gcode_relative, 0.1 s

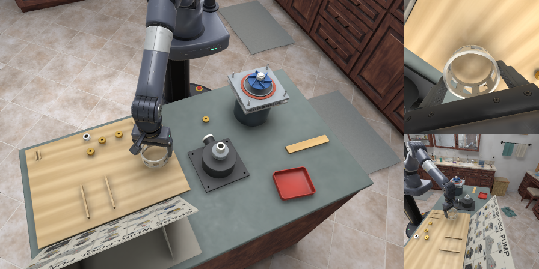R 595 -275 916, 0 0 -100, -45 -90 0, 94. Base. Camera 1113 -318 1782, -51 21 -83, 33 94 3

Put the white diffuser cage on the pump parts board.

G91 G1 X0.1 Y-0.1 Z-6.9 A0.0 B0.0 C0.0 S88.8
